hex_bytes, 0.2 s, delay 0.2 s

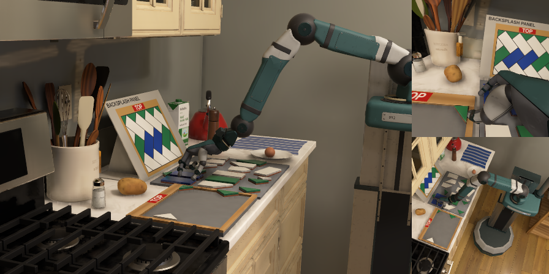R -45 486 1755, -37 83 -41, -78 -3 63, 25, tips 15 19 124, 15 76 125, 6 44 74. Base. Camera 540, 1 20 98, 100 -3 0

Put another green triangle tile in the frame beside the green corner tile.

5BA8F571F8645FC6D5BD7800800800800800800800800800800800800
